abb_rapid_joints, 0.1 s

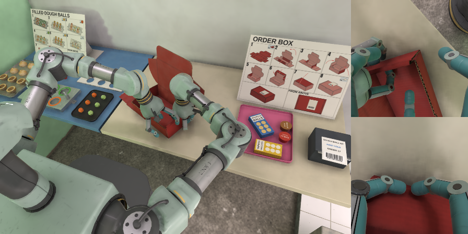R joints 82 25 -80 86 121 -117 -47, 551 -115 816, 1 1 -100, -83 55 0, 18, tips 0 -14 133, 10 6 133, -21 13 133. L joints 108 15 -108 102 119 -63 85, 475 -59 886, 8 -33 -94, -95 25 -17, 94, tips 0 55 146, 47 -28 147, -48 -27 147. Torso joints 250. Base. Camera -16 -370 1593, 58 30 -76, 37 -92 -8
T_ROB_R: MoveAbsJ [81.7,24.9,-79.9,86.4,120.8,-116.7,-46.9], vmax, fine, tool0;
T_ROB_R: g_MoveTo 17.6;
T_ROB_R: Set_thumb [0.0,-14.5,133.5];
T_ROB_R: Set_index [9.9,6.0,132.9];
T_ROB_R: Set_middle [-20.9,12.6,133.3];
T_ROB_L: MoveAbsJ [108.3,14.9,-108.0,102.2,119.2,-63.4,84.7], vmax, fine, tool0;
T_ROB_L: g_MoveTo 94.0;
T_ROB_L: Set_thumb [0.0,55.3,146.4];
T_ROB_L: Set_index [47.3,-27.6,146.7];
T_ROB_L: Set_middle [-47.7,-27.4,146.9];
Set_torso [250.1];
Set_base [0.0,0.0,0.0];

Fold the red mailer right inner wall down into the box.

T_ROB_R: g_MoveTo 10.2;
T_ROB_R: Set_thumb [0.0,-9.5,132.5];
T_ROB_R: Set_index [4.9,3.0,132.9];
T_ROB_R: Set_middle [-19.4,11.7,132.8];
T_ROB_L: g_MoveTo 93.7;
T_ROB_L: Set_thumb [0.0,55.6,146.4];
T_ROB_L: Set_index [47.5,-27.6,146.7];
T_ROB_L: Set_middle [-48.3,-27.6,146.1];
